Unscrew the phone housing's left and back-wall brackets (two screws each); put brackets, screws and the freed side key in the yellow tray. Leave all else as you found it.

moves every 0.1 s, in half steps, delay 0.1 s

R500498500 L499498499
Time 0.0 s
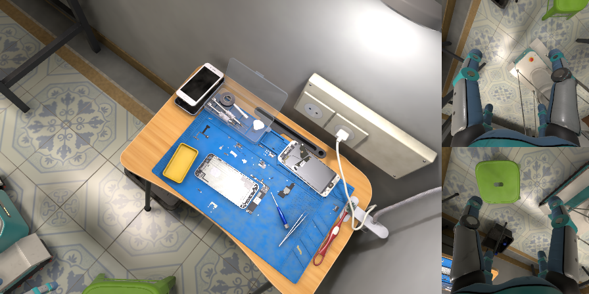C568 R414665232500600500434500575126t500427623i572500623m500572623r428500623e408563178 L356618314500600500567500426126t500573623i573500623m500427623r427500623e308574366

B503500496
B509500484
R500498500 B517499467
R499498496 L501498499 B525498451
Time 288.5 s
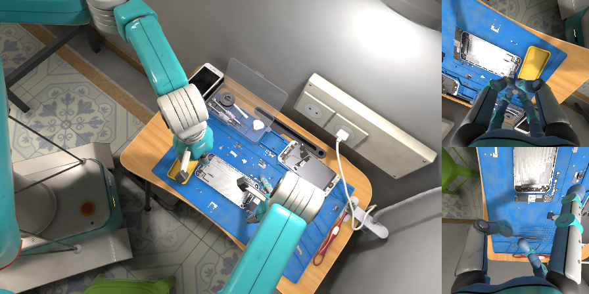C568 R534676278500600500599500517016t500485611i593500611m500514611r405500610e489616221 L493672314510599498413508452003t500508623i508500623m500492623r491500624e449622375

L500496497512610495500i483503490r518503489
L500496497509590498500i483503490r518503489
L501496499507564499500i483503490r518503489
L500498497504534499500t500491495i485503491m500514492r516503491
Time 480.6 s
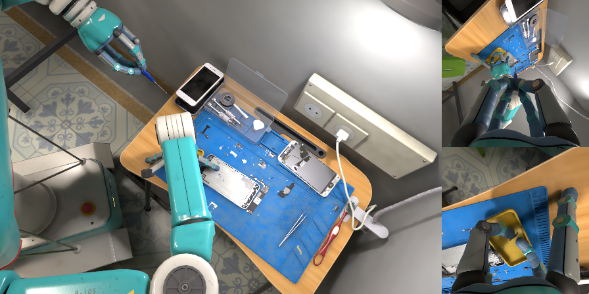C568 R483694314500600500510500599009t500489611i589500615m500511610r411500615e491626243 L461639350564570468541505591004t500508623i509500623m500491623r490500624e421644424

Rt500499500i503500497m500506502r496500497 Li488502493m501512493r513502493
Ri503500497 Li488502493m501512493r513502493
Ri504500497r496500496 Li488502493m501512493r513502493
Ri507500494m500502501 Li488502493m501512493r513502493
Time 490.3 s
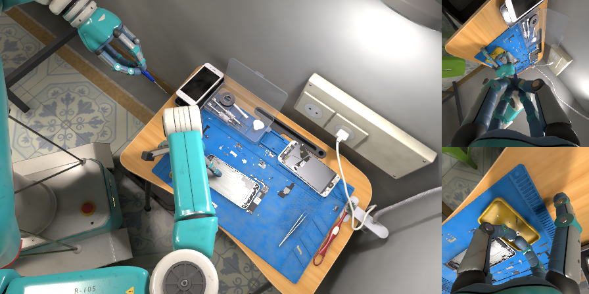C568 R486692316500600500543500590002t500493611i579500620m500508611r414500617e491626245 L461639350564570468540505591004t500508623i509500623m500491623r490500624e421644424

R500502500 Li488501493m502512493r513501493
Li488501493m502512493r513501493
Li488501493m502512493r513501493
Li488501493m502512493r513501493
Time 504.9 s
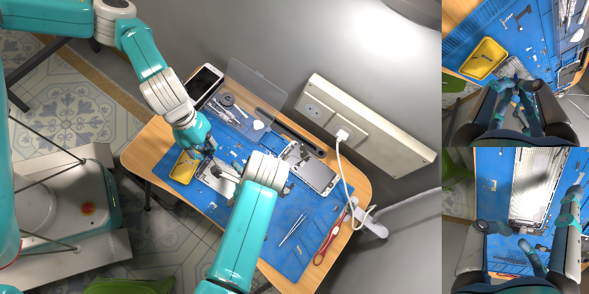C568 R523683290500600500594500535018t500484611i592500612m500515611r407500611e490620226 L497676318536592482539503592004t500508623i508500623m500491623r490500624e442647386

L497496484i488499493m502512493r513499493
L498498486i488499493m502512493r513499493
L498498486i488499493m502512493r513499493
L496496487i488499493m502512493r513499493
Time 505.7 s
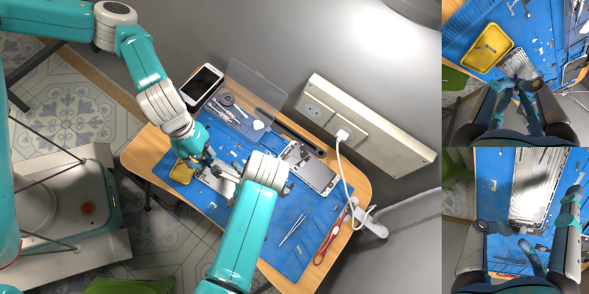C568 R523683290500600500594500535018t500484611i592500612m500515611r407500611e490620226 L496676312536592482539503592004t500508623i508500623m500491623r490500624e443647382

L500494500i488499493m502512493r513499493
L500492500i488499493m502512493r513499493
L499486501i488499493m502512493r513499493
L496480501i488499493m502512493r513499493
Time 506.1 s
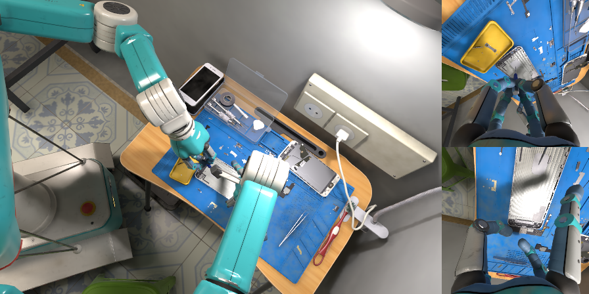C568 R523683290500600500594500535018t500484611i592500612m500515611r407500611e490620226 L496675312536592482539503592004t500508623i508500623m500491623r490500624e443647381

L496476501i488499493m502512493r513499493
Li488499493m502512493r513499493
Li488499493m502512493r513499493
Li488499493m502512493r513499493
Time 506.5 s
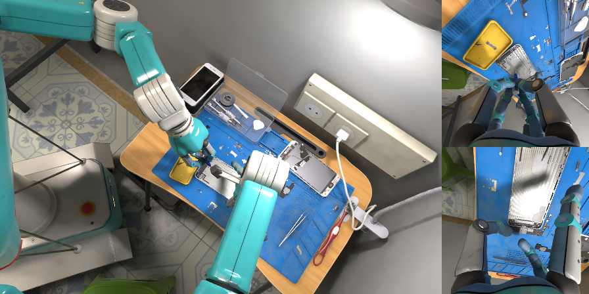C568 R523683290500600500594500535018t500484611i592500612m500515611r407500611e490619226 L496672312536592482539503592004t500508623i508500623m500491623r490500624e444645381

L499496501i488499493m502512493r513499493
L498498504i488499493m502512493r513499493
L502504514i488499493m502512493r513499493
L505510523i488499493m502512493r513499493
L506510524i488499493m502512493r513499493
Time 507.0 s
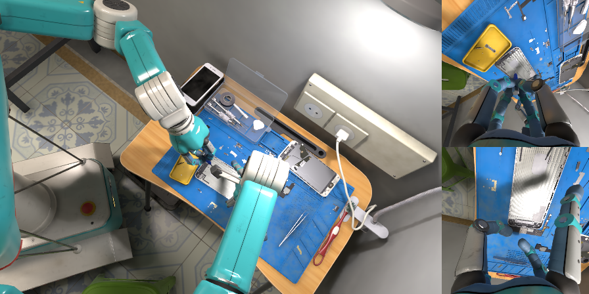C568 R523683290500600500594500535018t500484611i592500612m500515611r407500611e490620226 L496673315536592482539503592004t500508623i508500623m500491623r490500624e443646383

L503508519i488499493m502512493r513499493
L501508510i488499493m502512493r513499493
L499506501i488499493m502512493r513499493
L497502497i488499493m502512493r513499493
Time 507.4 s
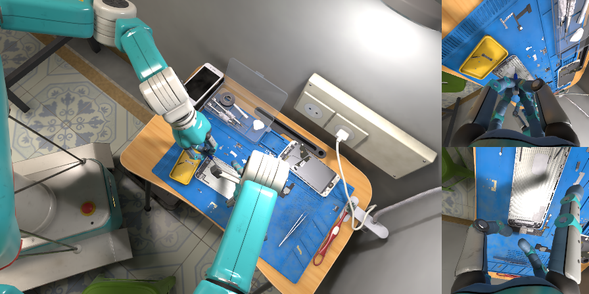C568 R523683290500600500594500535018t500484611i592500612m500515611r407500611e490620226 L497676318536592482539503592004t500508623i508500623m500491623r490500624e442647386

L496498496i488499493m502512493r513499493
L496496493i488499493m502512493r513499493
L496496493i488499493m502512493r513499493
L495496491i488499493m502512493r513499493
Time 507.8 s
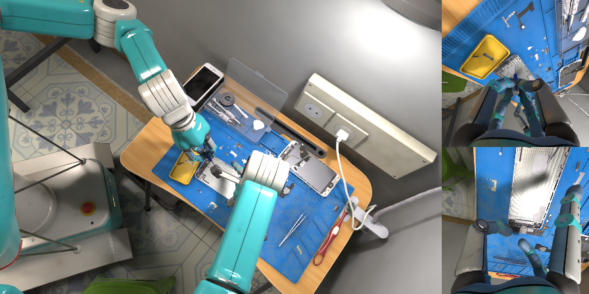C568 R523683290500600500594500535018t500484611i592500612m500515611r407500611e490620226 L497676317536592482539503592004t500508623i508500623m500491623r490500624e442648385

L495496491i488499493m502512493r513499493
L496496490i488499493m502512493r513499493
L496498493i488499493m502512493r513499493
L496498493i488499493m502512493r513499493
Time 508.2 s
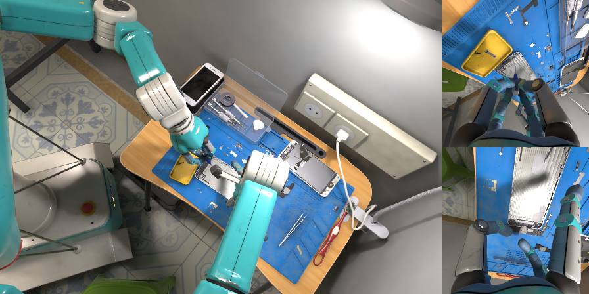C568 R523683290500600500594500535018t500484611i592500612m500515611r407500611e490620226 L496676315536592482539503592004t500508623i508500623m500491623r490500624e442648384

L496498493i488499493m502512493r513499493
Li488499493m502512493r513499493
L499496499i488499493m502512493r513499493
L500492503i488499493m502512493r513499493
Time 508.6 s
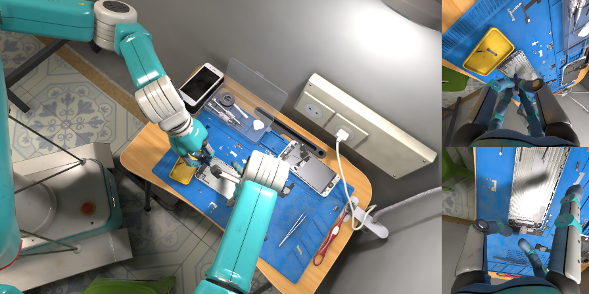C568 R523683290500600500594500535018t500484611i592500612m500515611r407500611e490620226 L496676314536592482539503592004t500508623i508500623m500491623r490500624e443648383

L498488504i488499493m502512493r513499493
L497480506i488499493m502512493r513499493
L497476506i488499493m502512493r513499493
L498482504i488499493m502512493r513499493
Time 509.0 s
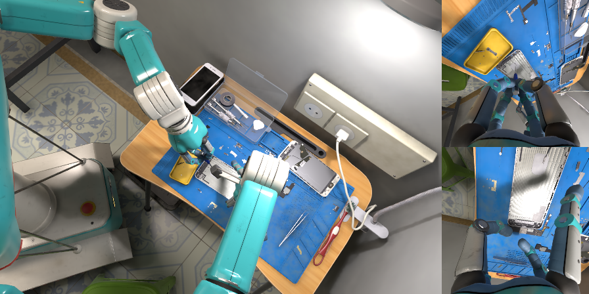C568 R523683290500600500594500535018t500484611i592500612m500515611r407500611e490620226 L495673315536592482539503592004t500508623i508500623m500491623r490500624e443647384

Li488499493m502512493r513499493
L499496499i488499493m502512493r513499493
Li488499493m502512493r513499493
Li488499493m502512493r513499493
Li488499493m502512493r513499493
L499480501i488499493m502512493r513499493
L497456503i488499493m502512493r513499493
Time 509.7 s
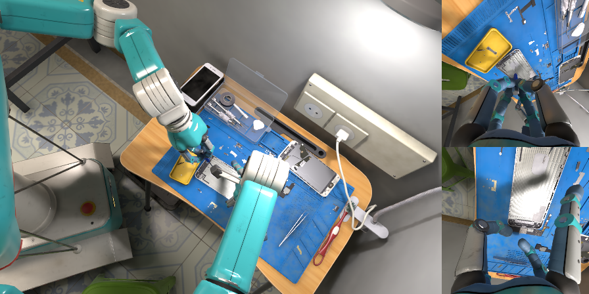C568 R523683290500600500594500535018t500484611i592500612m500515611r407500611e490620226 L495672315536592482539503592004t500508623i508500623m500491623r490500624e443646384

L479442519497500494500i488499493m502512493r513499493
L455440543495500488500i488499493m501512493r513499493
R488500511 L440444562492500483500i488499493m501512493r513499493
R476500524500502500500 L434448565491500481500t500492495i487498492m502513492r514498492
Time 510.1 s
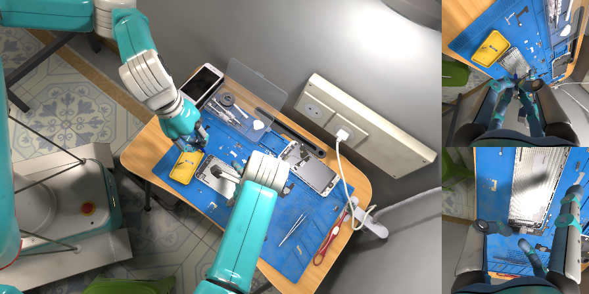C568 R523683290500600500594500535018t500484611i592500612m500515611r407500611e490620226 L491662319540590480539503592004t500508623i508500623m500491623r490500624e443643389

R460502542500504500500 L433450566490500482500t500490494i485498491m502515491r516498490
R446504554500504500500 L432450567490500482500i484498490m502516490r518498489
R439506561500504500500 L432452567491502481500i484498490m502517490r518498489
R439506561500504500500 L433452566491502481500t500489494i484498490m502516490r517498490
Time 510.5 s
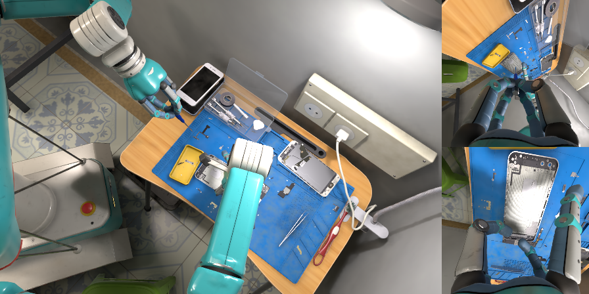C568 R515684298499600500594500533018t500484611i592500612m500515611r407500611e491621231 L477651334552581474539504592003t500508622i508500623m500491623r491500623e435645406

R446508554500504500500e501504543 L440456559491500484500i484498490m502516490r517498490
R455510543 L448462550494500487500i484498490m502516490r517498490
R473514527 L463472536495500491500t500490494i485498491m502516491r516498490
R488518511 L476480524497500494500t500493496i488498493m501512493r512498493
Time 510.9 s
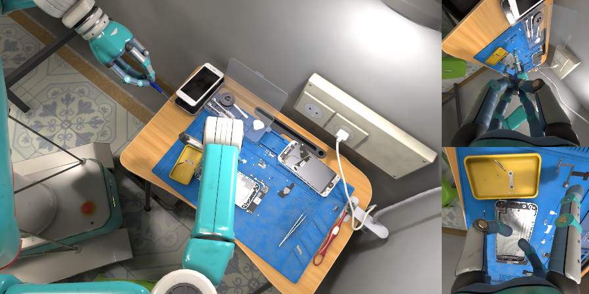C568 R504687310500600500595500531018t500484611i592500612m500515611r407500611e491622239 L465642346562572469540505591003t500508622i508500623m500491623r491500623e424646420

R499514501 L488488514499500496500i488498493m501512493r512498493
Li488498493m501512493r513498493
Li488498493m501512493r513498493
R499496499 Li488498493m501512493r513498493
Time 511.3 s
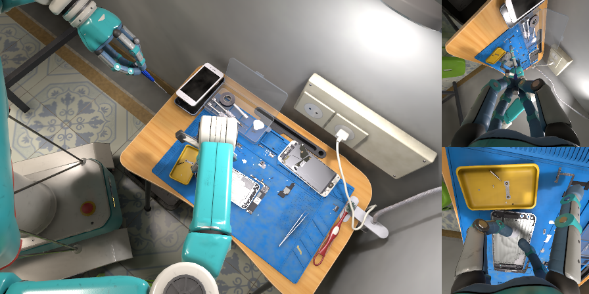C568 R503690311499600500595501531018t500484611i592500612m500515611r407500611e491624241 L461640350564570468540505591004t500508623i508500623m500491623r490500623e421646423

L499496499i488498493m501512493r513498493
Li488498493m501513493r513498493
Li488498493m501513493r513498493
Li488498493m501513493r513498493
R500500500 Li488498493m501513493r513498493
R500508500 Li488498493m501513493r513498493
R499516499 Li488498493m501513493r513498493
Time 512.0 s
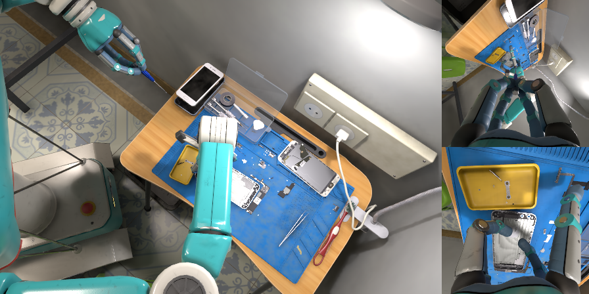C568 R503690311499600500595500531018t500484611i592500612m500515611r407500611e491624241 L461639350564570468540505591004t500508623i508500623m500491623r490500623e421646423

R499516499 Li488498493m501513493r513498493
R500514500 Li488498493m501513493r513498493
R500510500 Li488498493m501513493r513498493
R499508499 Li488498493m501513493r513498493
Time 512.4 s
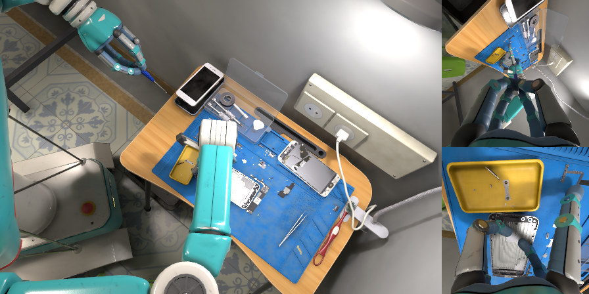C568 R503694311499600500595500531018t500484611i592500612m500515611r407500611e491626241 L461639350564570468540505591004t500508623i508500623m500491623r490500623e421646423

R497504500 Li488498493m501513493r513498493
Li488498493m501513493r513498493
R500498500 Li488498493m501513493r512498493
Li488498493m501513493r512498493
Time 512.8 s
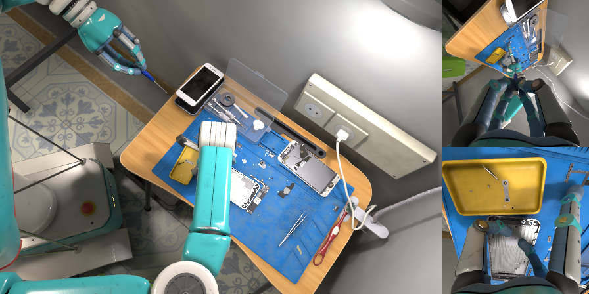C568 R503695311499600500595500531017t500485611i592500612m500515611r407500611e491627241 L461639350564570468540505591004t500508623i508500623m500491623r490500623e421646423

Li488498493m501513493r512498493
Rm500501500 Li488498493m501513493r512498493
Rt500505500m500495500 Li488498493m501513493r512498493
Li488498493m501513493r512498494
Rt500505500 Li488498493m501513493r512498494
Rt500505500m500495500 Li488498493m501513493r512498494
